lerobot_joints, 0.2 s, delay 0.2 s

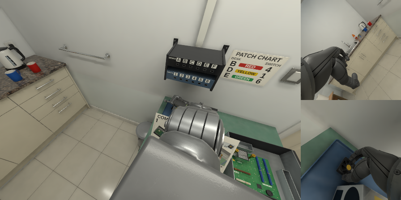R joints -13 50 7 45 21 -39 77, 220 -734 21, 0 0 -100, -2 -100 0, 44, tips 13 11 105, 19 67 105, 5 67 105, -8 34 52, -17 33 47. L joints 13 53 -8 126 29 -65 27, 530 300 378, 41 8 -91, -90 15 -40, 28, tips 13 -11 91, 13 -67 92, 5 -36 62, -8 -34 55, -18 -33 50. Torso joints 920. Base. Head -60 46. Camera 92 -71 771, 35 -60 -72, -87 -50 0
{"right_j1.pos": -12.5, "right_j2.pos": 49.9, "right_j3.pos": 7.1, "right_j4.pos": 45.0, "right_j5.pos": 21.1, "right_j6.pos": -38.8, "right_j7.pos": 76.7, "right_grip.pos": 54, "right_thumb_x.pos": 12.9, "right_thumb_y.pos": 10.6, "right_thumb_z.pos": 104.7, "right_index_x.pos": 19.2, "right_index_y.pos": 67.0, "right_index_z.pos": 105.2, "right_middle_x.pos": 4.5, "right_middle_y.pos": 67.0, "right_middle_z.pos": 105.2, "right_ring_x.pos": -7.8, "right_ring_y.pos": 33.8, "right_ring_z.pos": 51.5, "right_little_x.pos": -17.2, "right_little_y.pos": 33.2, "right_little_z.pos": 46.6, "left_j1.pos": 13.3, "left_j2.pos": 53.4, "left_j3.pos": -8.1, "left_j4.pos": 126.4, "left_j5.pos": 29.5, "left_j6.pos": -64.6, "left_j7.pos": 26.5, "left_grip.pos": 35, "left_thumb_x.pos": 13.3, "left_thumb_y.pos": -11.1, "left_thumb_z.pos": 91.0, "left_index_x.pos": 12.9, "left_index_y.pos": -67.2, "left_index_z.pos": 91.8, "left_middle_x.pos": 5.4, "left_middle_y.pos": -36.2, "left_middle_z.pos": 62.4, "left_ring_x.pos": -8.3, "left_ring_y.pos": -34.1, "left_ring_z.pos": 55.2, "left_little_x.pos": -18.0, "left_little_y.pos": -32.5, "left_little_z.pos": 50.3, "t1.pos": 919.6, "forward.pos": 0.0, "left.pos": 0.0, "turn_left.pos": 0.0, "pan.pos": -60.2, "tilt.pos": 45.8}

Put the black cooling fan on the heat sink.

{"right_j1.pos": -13.6, "right_j2.pos": 50.3, "right_j3.pos": 7.5, "right_j4.pos": 46.2, "right_j5.pos": 21.4, "right_j6.pos": -39.4, "right_j7.pos": 76.9, "right_grip.pos": 36, "right_thumb_x.pos": 15.8, "right_thumb_y.pos": 48.5, "right_thumb_z.pos": 92.5, "right_index_x.pos": 17.9, "right_index_y.pos": 46.1, "right_index_z.pos": 100.3, "right_middle_x.pos": 4.3, "right_middle_y.pos": 47.3, "right_middle_z.pos": 99.2, "right_ring_x.pos": -8.0, "right_ring_y.pos": 33.8, "right_ring_z.pos": 48.7, "right_little_x.pos": -17.7, "right_little_y.pos": 34.2, "right_little_z.pos": 43.3, "left_j1.pos": 13.2, "left_j2.pos": 53.5, "left_j3.pos": -8.1, "left_j4.pos": 126.4, "left_j5.pos": 29.5, "left_j6.pos": -64.6, "left_j7.pos": 26.5, "left_grip.pos": 35, "left_thumb_x.pos": 12.5, "left_thumb_y.pos": -10.5, "left_thumb_z.pos": 91.1, "left_index_x.pos": 12.7, "left_index_y.pos": -67.3, "left_index_z.pos": 91.8, "left_middle_x.pos": 5.4, "left_middle_y.pos": -36.2, "left_middle_z.pos": 62.5, "left_ring_x.pos": -8.3, "left_ring_y.pos": -34.1, "left_ring_z.pos": 55.2, "left_little_x.pos": -17.8, "left_little_y.pos": -32.5, "left_little_z.pos": 50.4, "t1.pos": 919.6, "forward.pos": -0.2, "left.pos": -0.1, "turn_left.pos": 0.0, "pan.pos": -60.1, "tilt.pos": 45.8}
